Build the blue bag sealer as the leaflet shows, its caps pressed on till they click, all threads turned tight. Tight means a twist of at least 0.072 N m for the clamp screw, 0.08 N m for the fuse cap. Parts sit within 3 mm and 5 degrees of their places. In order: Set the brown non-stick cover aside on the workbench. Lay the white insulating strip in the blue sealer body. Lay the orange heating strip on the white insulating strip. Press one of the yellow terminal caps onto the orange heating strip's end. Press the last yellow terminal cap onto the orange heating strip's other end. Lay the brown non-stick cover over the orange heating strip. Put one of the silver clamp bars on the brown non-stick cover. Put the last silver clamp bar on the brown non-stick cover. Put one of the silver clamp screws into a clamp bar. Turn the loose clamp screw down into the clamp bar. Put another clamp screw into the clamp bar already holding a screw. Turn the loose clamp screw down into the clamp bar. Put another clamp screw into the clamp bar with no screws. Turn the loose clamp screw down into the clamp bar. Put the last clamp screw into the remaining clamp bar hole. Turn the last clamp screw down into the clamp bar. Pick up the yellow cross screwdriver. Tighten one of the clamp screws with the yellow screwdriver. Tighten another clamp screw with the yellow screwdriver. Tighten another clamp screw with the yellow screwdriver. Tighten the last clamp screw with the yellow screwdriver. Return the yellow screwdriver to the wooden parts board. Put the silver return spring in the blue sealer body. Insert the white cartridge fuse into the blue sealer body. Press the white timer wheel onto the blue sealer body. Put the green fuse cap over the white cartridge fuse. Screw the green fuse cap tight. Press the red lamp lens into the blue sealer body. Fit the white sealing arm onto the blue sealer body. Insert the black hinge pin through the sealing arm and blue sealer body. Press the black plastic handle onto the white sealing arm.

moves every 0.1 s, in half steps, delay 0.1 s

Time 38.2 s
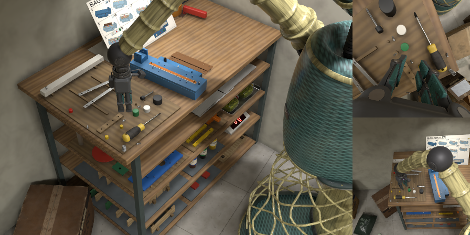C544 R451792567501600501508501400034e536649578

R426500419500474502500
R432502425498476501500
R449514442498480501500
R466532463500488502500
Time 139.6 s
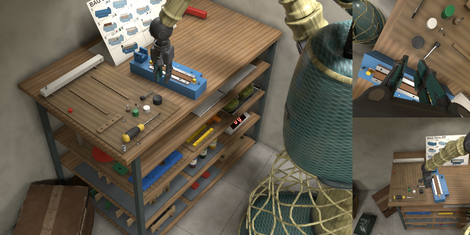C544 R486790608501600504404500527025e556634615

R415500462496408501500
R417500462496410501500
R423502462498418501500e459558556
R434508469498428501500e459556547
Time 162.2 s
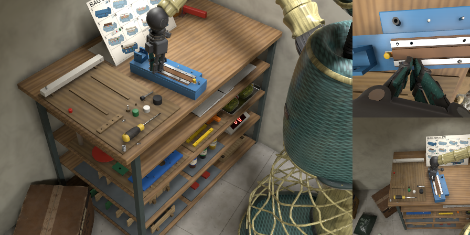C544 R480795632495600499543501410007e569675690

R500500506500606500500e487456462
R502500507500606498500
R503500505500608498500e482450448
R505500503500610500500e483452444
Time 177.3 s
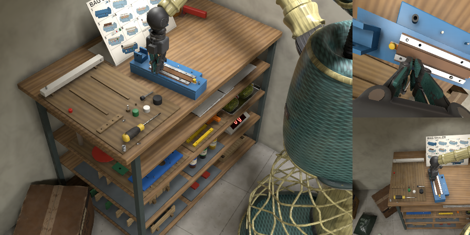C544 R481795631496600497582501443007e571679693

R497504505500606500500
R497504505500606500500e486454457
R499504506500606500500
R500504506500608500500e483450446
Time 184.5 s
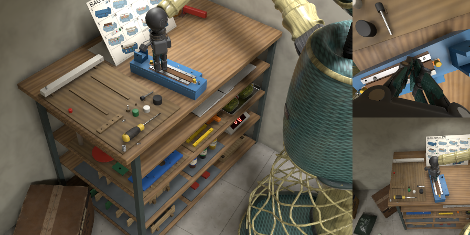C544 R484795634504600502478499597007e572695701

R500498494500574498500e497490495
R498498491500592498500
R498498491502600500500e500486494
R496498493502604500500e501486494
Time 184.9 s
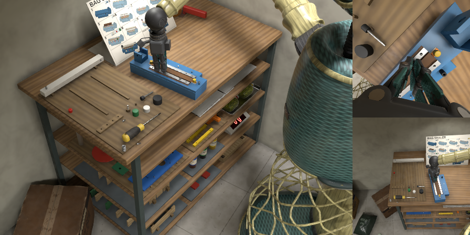C544 R484795633505600500525499597007e571693700

R496498493500606500500
R495498495500608500500
R493498496502606500500e499474487
R493498496502606500500e499476487
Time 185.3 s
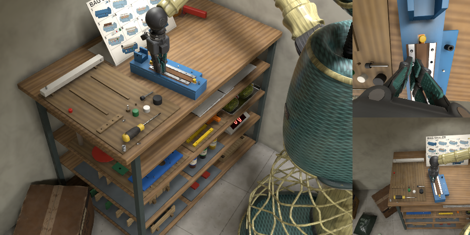C544 R483795631502600496586500551007e571688698

R492498498500606500500e498470483
R492498500500606500500e497464479
R493498502502606500500e496462476
R493498502502606500500
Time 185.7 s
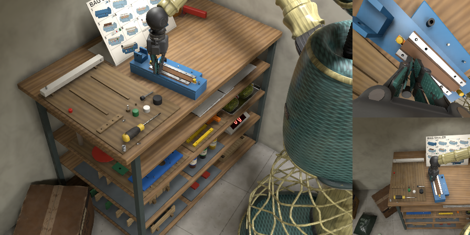C544 R481795631498600496597500475007e571682695

R495498505500606500500e492456467
R495498505500606500500e490454465
R497498505502606500500e488452458
R499498506502606500500
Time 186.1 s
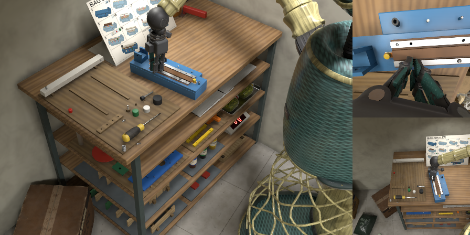C544 R480795632495600498542501409007e569670686

R500498506500608500500e485446447
R502498507500610498500e482446442
R502498507500612498500e478446432
R505498505500614500500e478444424
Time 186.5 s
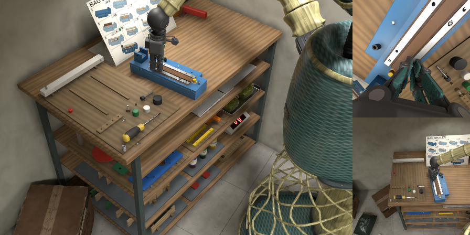C544 R480795634495600502473500404007e566662677

R507498504502616500500e475444419
R507500504502618499500e472450415
R508500502500618498500e473454411
R508500500500616500500e473460411
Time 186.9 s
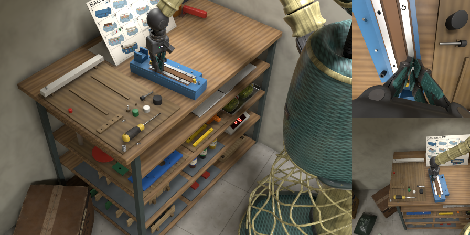C544 R481795635497600505409500458007e561651661

R509500498502616500500e473464411
R509500496502616499500e473470413
R508500494500610498500e476476417
R506500493500600498500e477482426
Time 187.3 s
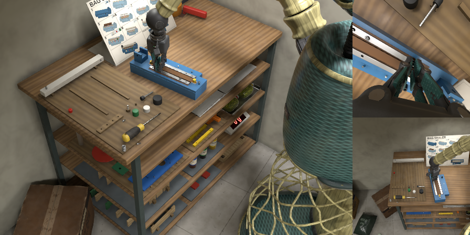C544 R483795635502600505409500542007e556643642

R504500493502580500500e484488442
R503500495502554500500e487492455
R501500496500530500500e490494465
hold
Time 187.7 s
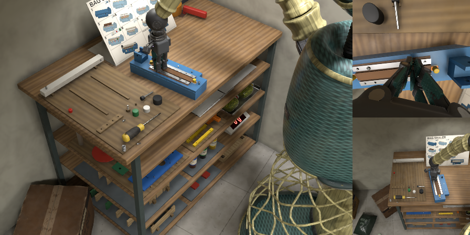C544 R484796634504600504449499586007e553640630

hold
hold
R500500498500498500510
R500500498500498500507
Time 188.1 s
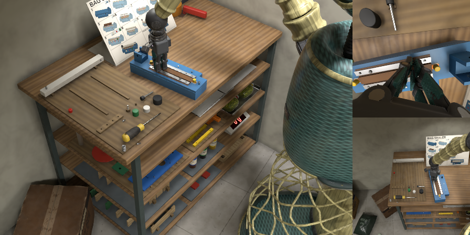C544 R484796634504600503454499589007e552640627

R500500500
hold
R500498500500494500500
R500498500500484500500
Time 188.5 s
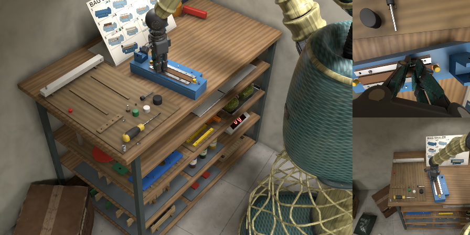C544 R484796633504600503453499588015e552640627

R500498502500464500500
R497500503500436500500e512508542
R495500503500412500500
R495500503500396500500e520518575
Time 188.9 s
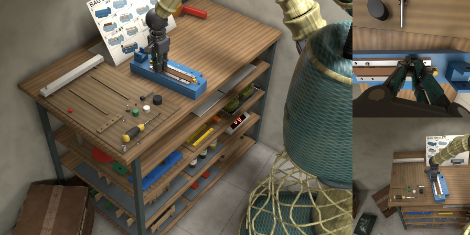C544 R484795634504600504431499572014e554641632

R493498502500388500500
R493500502500384500500e525530587
R492500500500384500500e526538591
R492500498500384500500e526542591
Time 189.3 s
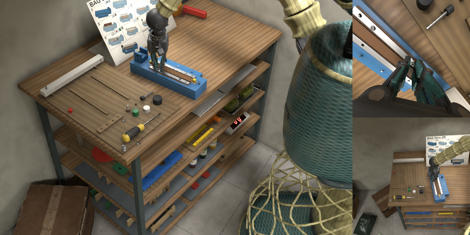C544 R482795635500600506400500499014e558645649

R493500496500384500500e525546587
R493500494500384500500e524552584
R494500492500386500500e523556580
R496500493500388500500e521556573
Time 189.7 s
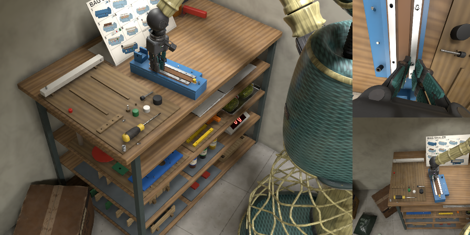C544 R480795634495600504444501417014e565658672

R500500492500388500500
R501500490500392500500e518556560
R502500490500394500500e515556555
R502500492500394500500e514554549
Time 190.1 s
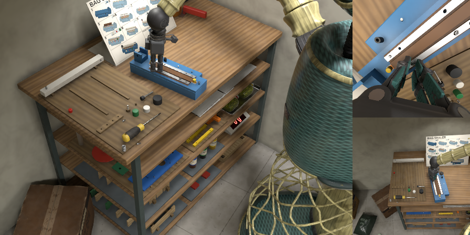C544 R480795632494600500522501403014e568670685

R504500493500394500500e512550542
R506500493500394500500e509548537
R506498493500394500500e507542531
R507500496500394500500e506540526
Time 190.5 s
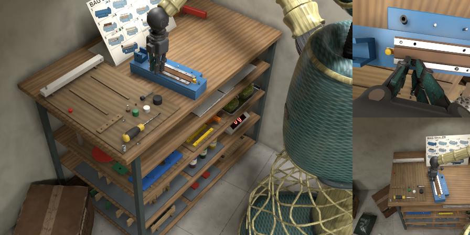C544 R481795631497600497585501447014e570680693

R509500498500394498500
R509500498500394500500e503534519
R507498498498394500500e503534519
R508500502498394500500
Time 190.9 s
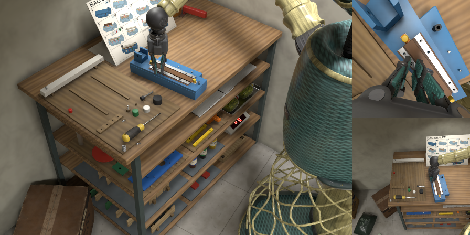C544 R482795631500600496599501513014e571685697

R507500504500394500500
R507500504500394500500e499524510
R505500503500394500500e499524510
R502500507500394500500
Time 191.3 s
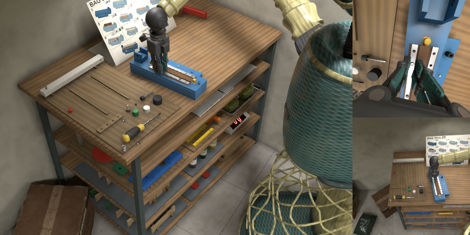C544 R484795632504600498560500580014e571691699

R502500507500400500500e499516506
R501498504500410500500
R501498502500434500500
R500500500500458500500
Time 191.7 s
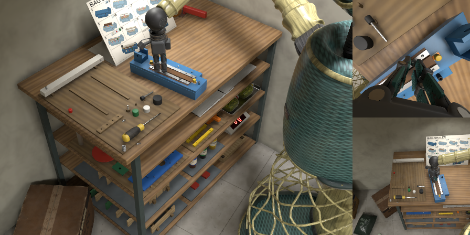C544 R484795634505600501491499600014e571694701

R500500500500478500500
hold
hold
hold
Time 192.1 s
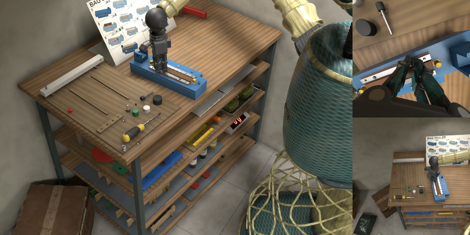C544 R484795634504600502471499596014e571695701

R500500498500502500485
hold
hold
hold
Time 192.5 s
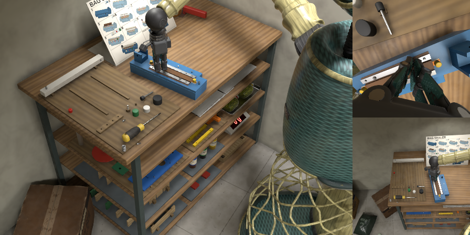C544 R484795634504600502472499596007e571695701

R500498498500504500500e500506502
R500498498500516500500e501504502
R501500496502536500500
R501500494502562500500
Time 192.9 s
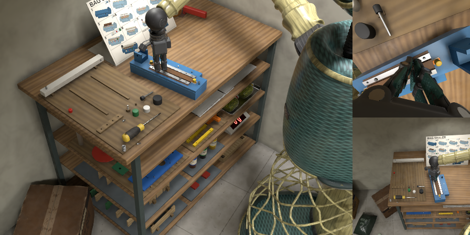C544 R484795634505600502480499598007e571695701

R500500494500584500500e501490496
R498500493500598500500
R498500493500604500500e501486494
R496500493500606500500
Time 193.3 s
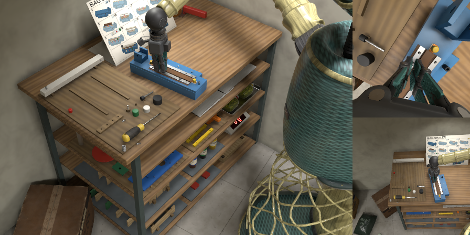C544 R484795632504600499543499590007e571692700

R495500495500606500500e500482492
R493500496502606500500
R493500496502606500500e497476487
R492500498500606500500e499476487
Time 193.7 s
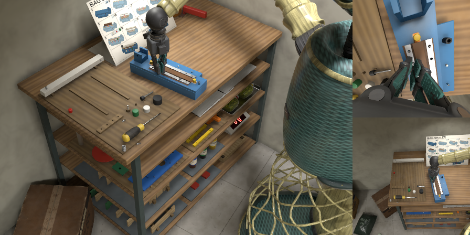C544 R482795631501600496597500524007e571687697

R492500500500606500500e498470483
R493500502502606500500e495464478
R493500502502608500500
R493500504500608500500e491456469
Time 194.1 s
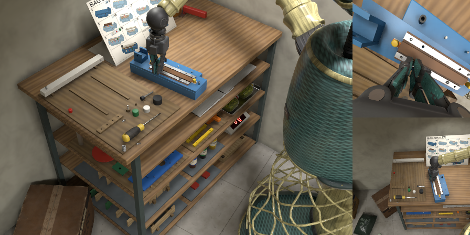C544 R481795631497600496590501457007e571682694

R495500505500606500500e490456465
R496500507500606498500e489454462
R498500508502606499500e487450455
R498500508502606499500e484448449
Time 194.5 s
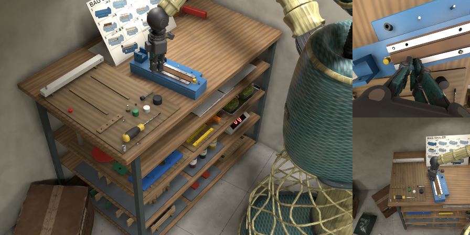C544 R480795632495600499532500405007e569672687

R500500506502608500500e482444442
R502500507502610500500
R504500507502614499500e477442428
R505500505500616498500
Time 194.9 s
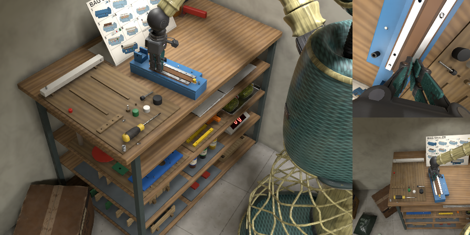C544 R480795634495600503454500411007e566661675

R507500504500616498500e474448417
R507500504502616499500e473450413
R508500500502616499500e473456411
R508500500502616499500e473460411
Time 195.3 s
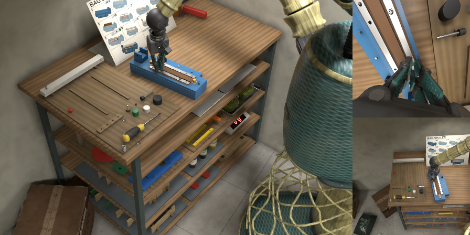C544 R481796635499600505402500478007e561650659

R509500498502616499500e473466411
R509500496502616499500e475472413
R507500496502606500500e477478422
R505498495502592500500
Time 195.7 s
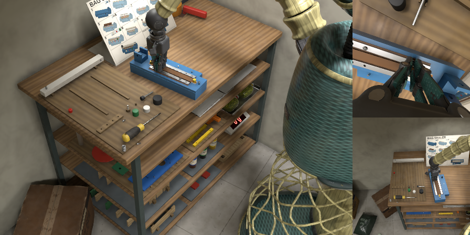C544 R484796634503600504425500566007e555642637

R503498495500566500500
R501498496500542498500
R500498498500520500500e491496471
hold
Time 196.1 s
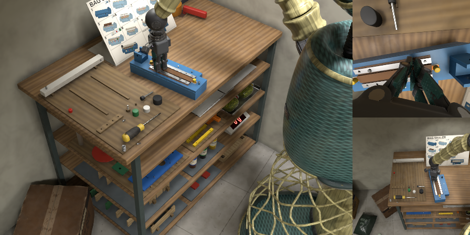C544 R484796634505600503453500588007e552641630

hold
R500498500500500500510
R500498500500500500507
hold
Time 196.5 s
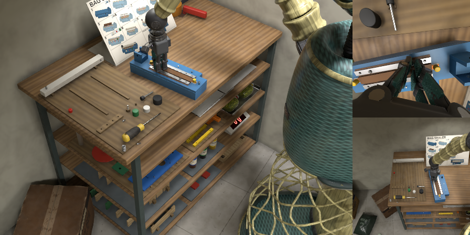C544 R484796634505600503453500589017e552640628

hold
R500500498500498500500
R500500500500488500500
R500498500500474500500
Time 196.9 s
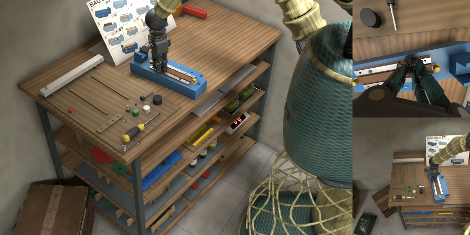C544 R484796634505600503452500588014e552640628

R500498502500450500500e512506534
R497500503500426500500
R495500505500404500500e520516569
R493500504500390500500
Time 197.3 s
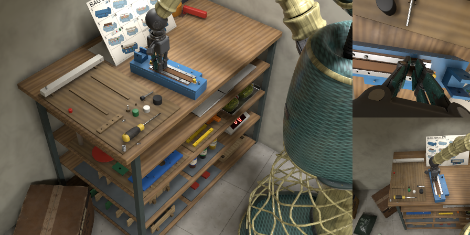C544 R483796634503600505419500559014e554641634

R493500502500386500500e524526584
R492500500500384500500
R490500498500384500500e527538589
R491500496500384500500e528546592
